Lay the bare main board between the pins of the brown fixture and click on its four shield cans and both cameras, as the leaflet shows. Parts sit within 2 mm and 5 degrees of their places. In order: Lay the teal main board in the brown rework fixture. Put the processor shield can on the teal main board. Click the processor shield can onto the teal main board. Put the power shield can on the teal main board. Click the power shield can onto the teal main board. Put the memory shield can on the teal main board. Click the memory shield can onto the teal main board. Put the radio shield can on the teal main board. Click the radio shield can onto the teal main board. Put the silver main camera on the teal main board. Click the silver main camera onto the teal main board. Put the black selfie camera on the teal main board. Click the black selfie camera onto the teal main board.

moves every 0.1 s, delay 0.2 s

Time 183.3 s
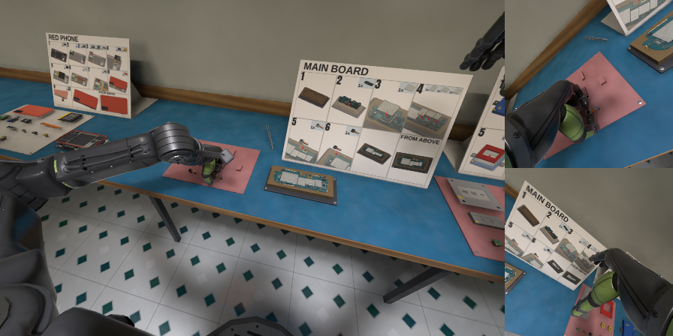C544 R597532336500600499527501596096t515488623i521606624m504606625r487607622l472604602e619529259 L474610353500600500471500404007t518469606i518437608m507457574r490460566l479461560e394569304 E516544

Lt500499500i501505500
Lt500502500i500501500
Lt500499498i500502498m500500498r500499498l500500498
Lt500498498m500500497r500500497l501500497
Lt500496498i500503498m500500497r500500497
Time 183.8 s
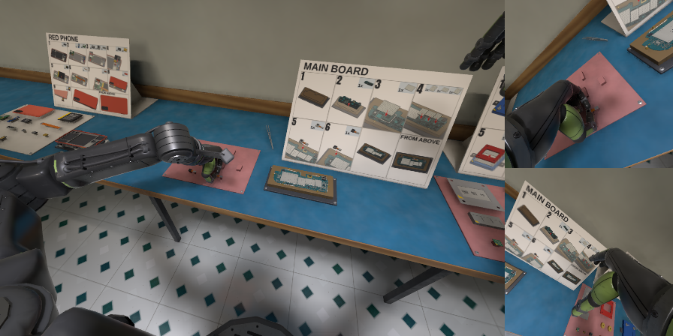C544 R597532336500600499527501596096t515488623i521606624m504606625r487607622l472604602e619529259 L474610353500600500471500404001t518466607i519443608m507457574r490460566l479461560e394569304 E516544

Lm500500497r500500497l501499497
L500498499i501504498m500500497r500500497
Lm500500497r500500497l500500498
L500496500m500500497r500500497l500500498
L500493500
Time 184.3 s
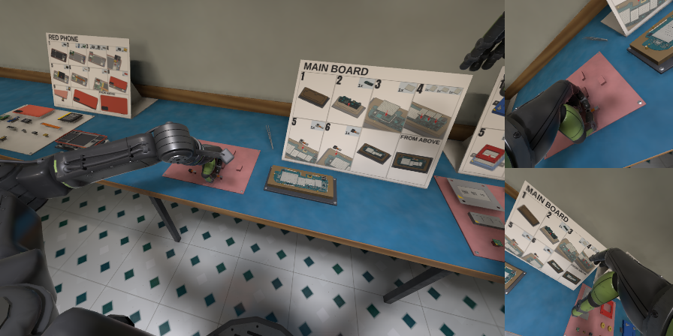C544 R597532336500600499527501596096t515488623i521606624m504606625r487607622l472604602e619529259 L474610353500600500471500404001t518466606i518443608m507456569r490460561l479460555e394569304 E516544

L500492499m500500497r500499498l500499498
L500493499
L500494499
Lm500499499r499498499
L500498499
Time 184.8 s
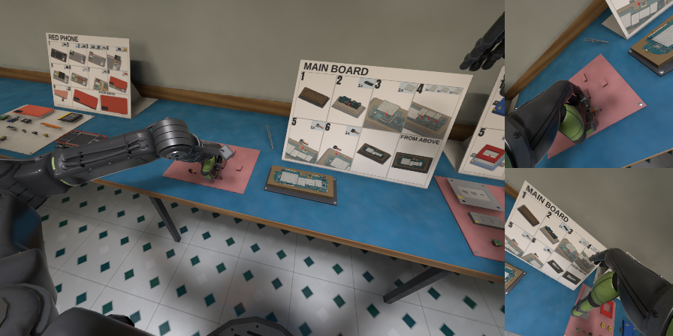C544 R597532336500600499527501596096t515488623i521606624m504606625r487607622l472604602e619529259 L474607353500600500471500404001t518466606i519443608m507456565r490459558l479459553e394568305 E516544

hold
hold
L505495499
L512491499e510497510
L522490499e519498517
L530492499500499501500
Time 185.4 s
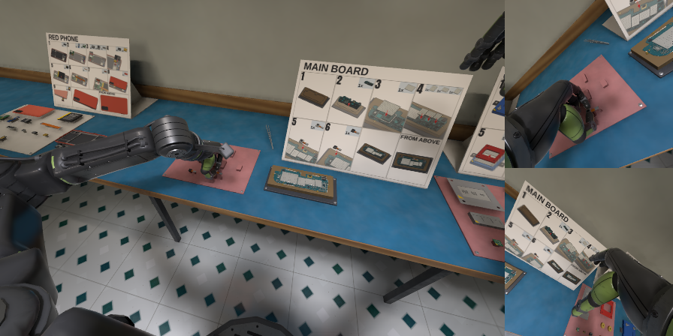C544 R597532336500600499527501596096t515488623i521606624m504606625r487607622l472604602e619529259 L475606353500600500471500404001t518466606i519443608m507455564r490457557l478459552e395568305 E516544

L540494499
L546494498500498500500
L549496498
L550497498501499500500
L549498499501498500500e549499518
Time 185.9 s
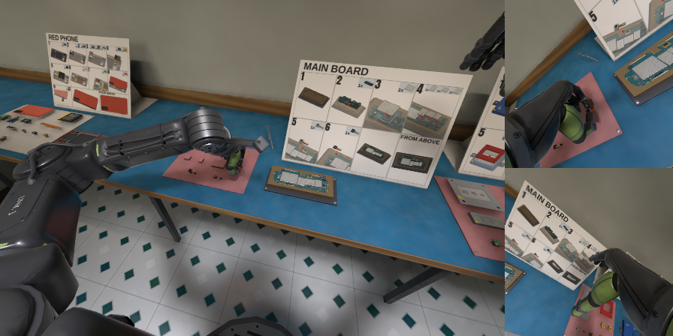C544 R597532336500600499527501596096t515488623i521606624m504606625r487607622l472604602e619529259 L493602353500600500473500404001t518466606i519443608m507455564r490457557l478459552e412569318 E516544

L549499499e549498514
L549501498500498499500e549499510
L548502498
L541502499501499500500
L533504499501499500500
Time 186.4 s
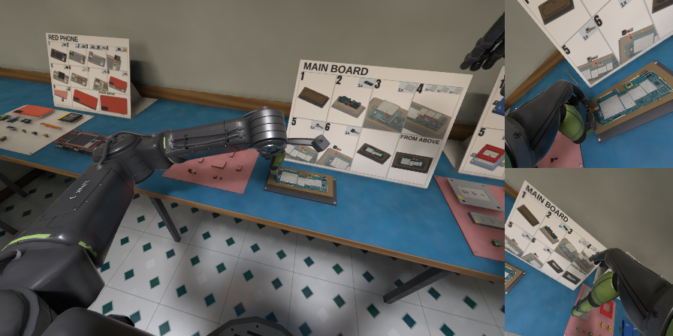C544 R597532336500600499527501596096t515488623i521606624m504606625r487607622l472604602e618529259 L521602352500600500476500403001t518466606i519443608m507455564r490457557l478459552e439570327 E516544

L523505499
L516505499
L508503499
hold
hold
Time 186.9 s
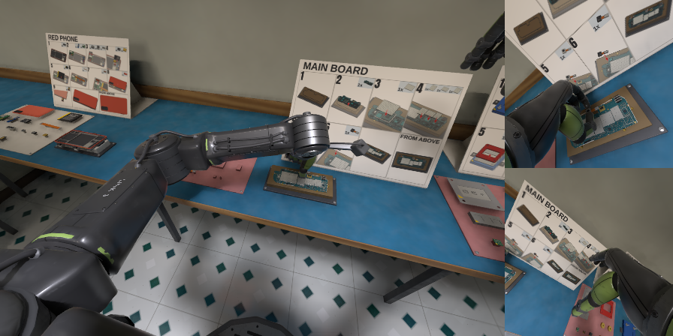C544 R597532335500600499527501596096t515488623i521606624m504606625r487607622l472604602e618529259 L538605352499600500478500403001t518466606i519443608m507455564r490457557l478459552e456570327 E516544

hold
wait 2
L498500500
hold
hold
Lt501497499l500499500
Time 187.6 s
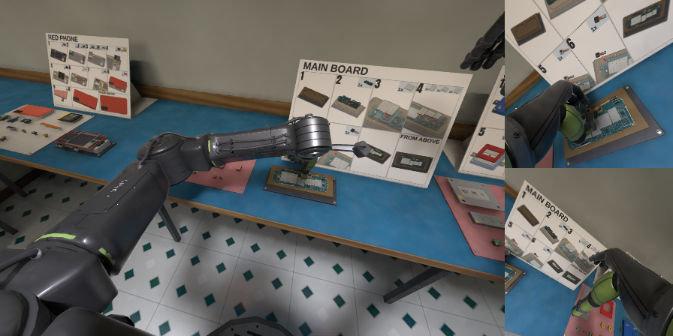C544 R597532336500600499527501596096t515488623i521606624m504606625r487607622l472604602e618529259 L538605352500600501478501403001t518466606i519443608m507455564r490457557l478459552e456571327 E516544

hold
L498499499500499499500
L498501500499499497500
L498504501498499495500
L499504500
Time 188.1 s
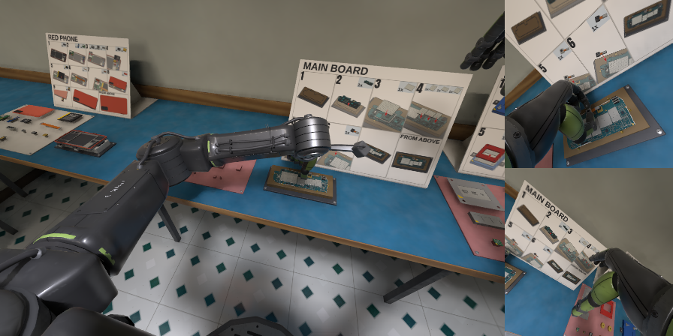C544 R597532335500600499527501596096t515488623i521606624m504606625r487607622l472604602e618529259 L538606352501600500478501402001t518466606i519443608m507455564r490457557l478458552e456571327 E516544

L499502500
L499501499500500499500
L499501500
L499500500
hold
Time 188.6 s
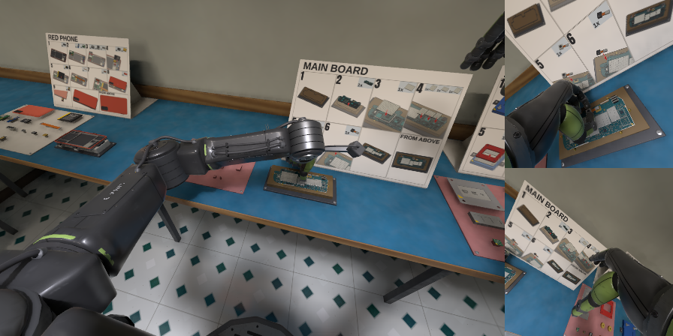C544 R597532335500600499527501596096t515488623i521606624m504606625r487607622l472604602e618529259 L538608352505600499479500402001t518466606i519444607m507455564r490457557l478458552e454573326 E516544

hold
Lt500498499i500502499
Lt499500500i500501500
Lt500502500i500498500
Lt500504501i500497500
Lt500502500i499495500m500500502r500501501l500501501
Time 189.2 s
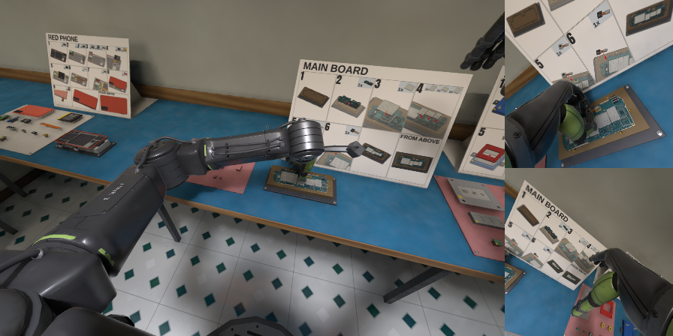C544 R597532336500600499527501596096t515488623i521606624m504606625r487607622l472604602e618529259 L538608352505600499479500402002t518466606i519444608m507455564r490457557l478458552e454573326 E516544

Lm500501505r500502504l501502503
Lm500501507r500500504l500501502
L499497499t500499500m499500506r500501503l501502503
L499495499500500502500m499500505r500500502l501502503
L499494499501500504500m500500502r500500502l501501503
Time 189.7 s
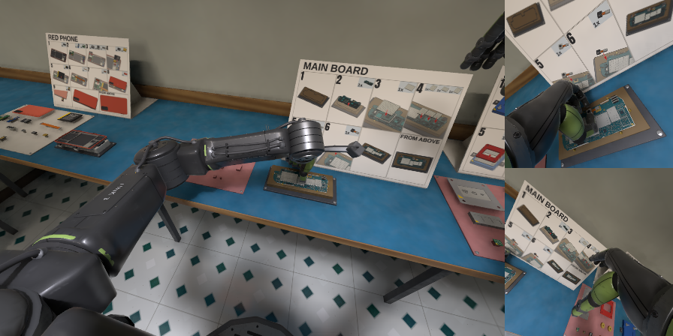C544 R597532336500600499527501596096t515488623i521606624m504606625r487607622l472604602e618529259 L538608352505600499479500402006t518469606i518439608m507456569r490459561l478460555e454573326 E516544

L500495499501500504500m500500502r500500502
L500496499r500500502l500500501
Lr500500502l500500501
hold
Lr500501501l500499501
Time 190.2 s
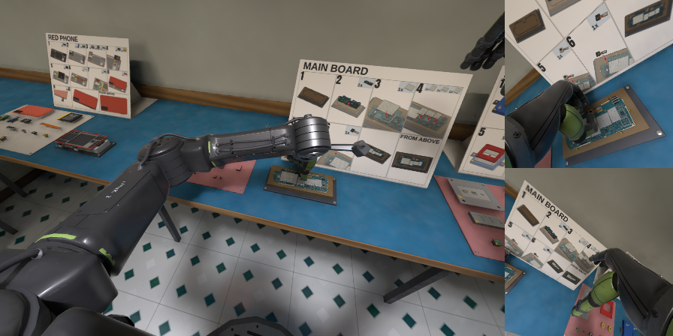C544 R597532335500600499527501596096t515488623i521606624m504606625r487607622l472604602e618529259 L538606352500600500479500402006t518468607i518438608m506457574r490459564l479462558e456571327 E516544

L499499500r500501501
hold
L499500500
L499502499l501500500
L499503499
L499503500
L499502500
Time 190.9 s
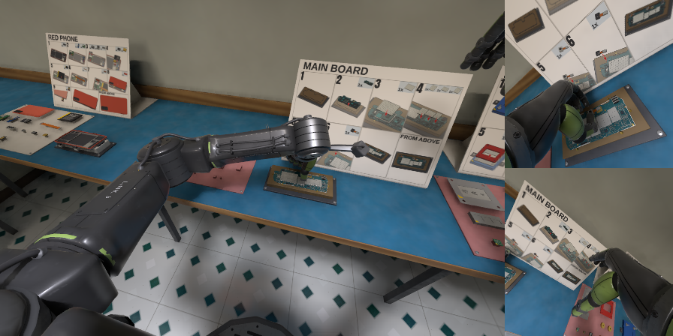C544 R597532336500600499527501596096t515488623i521606624m504606625r487607622l472604602e618529259 L538607352500600499479500402006t518468607i518438608m506457574r490460566l479461559e456572327 E516544

L499501500
hold
L499499500
L499499501
hold
hold
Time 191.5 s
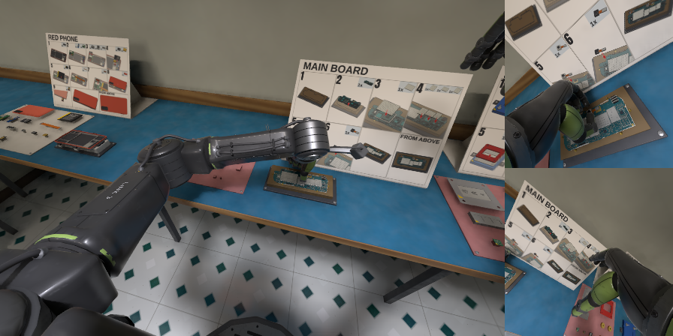C544 R597532335500600499527501596096t515488623i521606624m504606625r487607622l472604602e618529259 L538608352500600499479500402006t518468607i518438608m506457574r490460566l479461559e456572326 E516544

hold
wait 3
L499498499
L499497498
L499496498
L500495498
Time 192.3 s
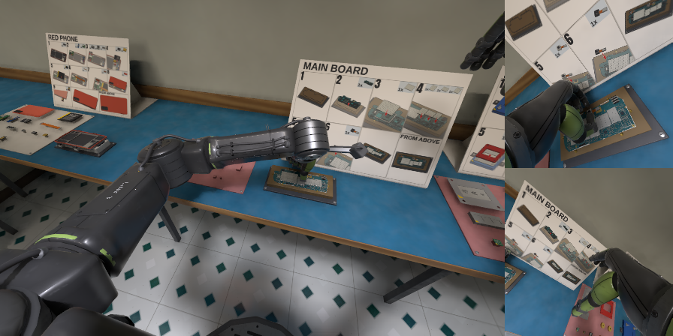C544 R597532336500600499527501596096t515488623i521606624m504606625r487607622l472604602e618529259 L538608353500600499479500402006t518468607i518438608m506457574r490460566l479461559e456572326 E516544

L501494498
L502496494
L504498491e505496500
L505501490
L504503491
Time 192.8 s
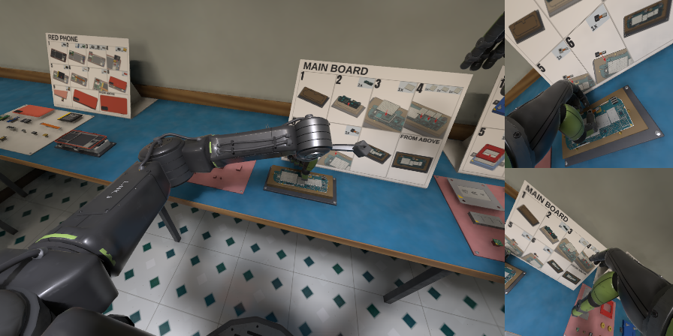C544 R597532336500600499527501596096t515488623i521606624m504606625r487607622l472604602e618529259 L539606351500600500479500402006t518468607i518438608m506457574r490460566l479461559e457572327 E516544

L502505494
L500503499
L499502500
L499503500
L499504500
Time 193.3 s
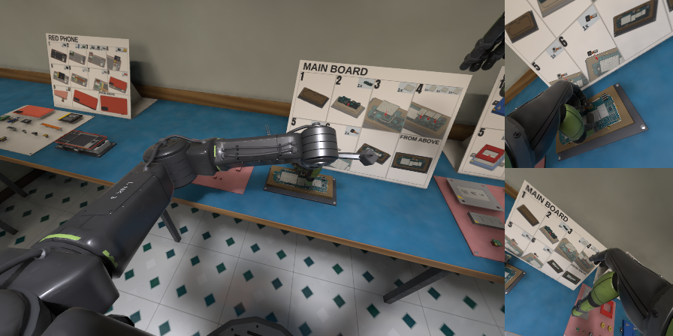C544 R597532336500600499527501596096t515488623i521606624m504606625r487607622l472604602e618529259 L541608348500600500479500402005t518468607i518438607m506457574r490460566l479461559e459572326 E516544

L499504499500500501500i500499501
Li500499502
Lt499500500
hold
Li499499502
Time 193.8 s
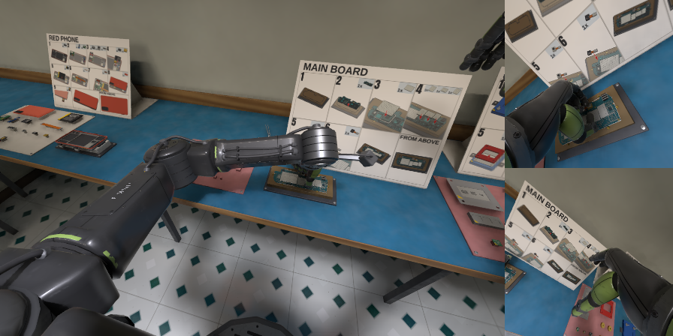C544 R597532336500600499527501596096t515488623i521606624m504606625r487607622l472604602e618529259 L541609348500600500479500402005t518468606i518439607m506457574r490460566l479461559e459572326 E516544

Lt500501501i499497503
L499501499t500502501i499496503
L499498499
L499496499i499496502
L498493500i499496502
L493490500
L486489501500501500500i500501499
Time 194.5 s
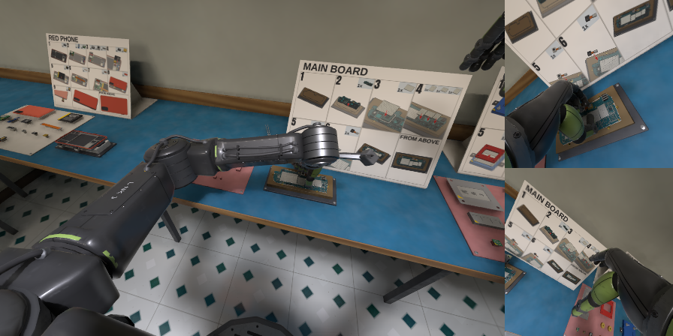C544 R597532336500600499527501596096t515488623i521606624m504606625r487607622l472604602e618529259 L541608348500600500479500402008t517470607i518437609m506456574r490460566l479461559e459572326 E516544

L477490502
L469492503500501500500i500502498
L460493504500502499500t500499499
L453494504500502500500e452497498
L450495505500502500500i500501500
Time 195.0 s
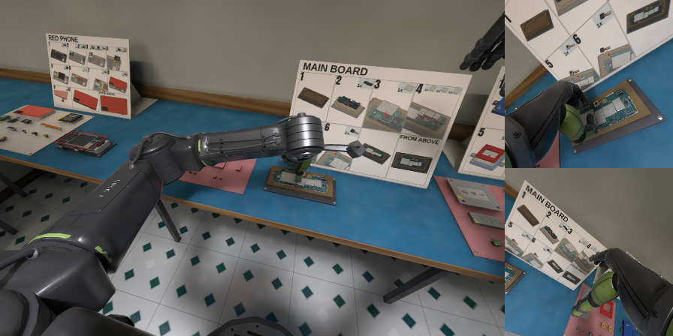C544 R597532336500600499527501596096t515488623i521606624m504606625r487607622l472604602e618529259 L532603349500600500478500402009t517470607i517436608m506456574r490460566l479461559e450571327 E516544

L449496505500502500500
L450498505500502500500
L450498505
L449499505500502501500e452494479
L449500505
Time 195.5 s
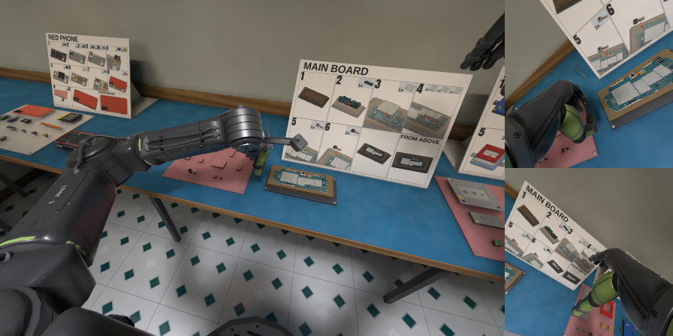C544 R597532335500600499527501596096t515488623i521606624m504606625r487607622l472604602e618529259 L505601352500600500474501403007t517469606i518437608m506456574r490460566l479461559e423570323 E516544

L450501505499502500500
L451501505500502500500
L451502505500502500500
L452503505500502500500
L458504504
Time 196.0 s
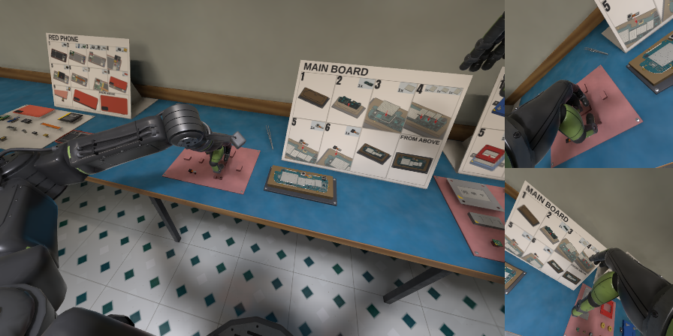C544 R597532336500600499527501596096t515488623i521606624m504606625r487607622l472604602e619529259 L478602355500600500471500404007t517469606i518437608m506456574r490460566l479461559e398567308 E516544

L465505503500501500500
L475507502
L484507502
L492504501
L498502499
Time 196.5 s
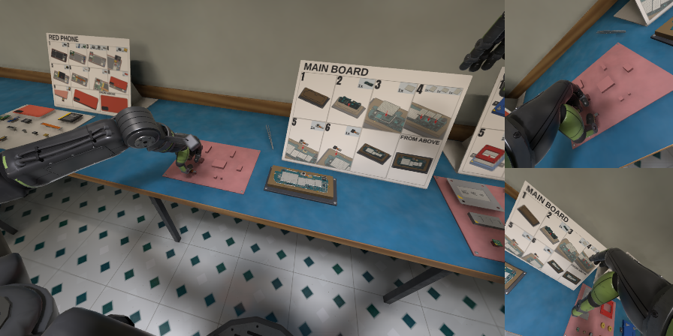C544 R597532336500600499527501596096t515488623i521606624m504606625r487607622l472604602e619529259 L457605358500600500468500405007t517469606i518437608m506456574r490460566l479461559e384563293 E516544

hold
L501499499
hold
hold
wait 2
L501498499
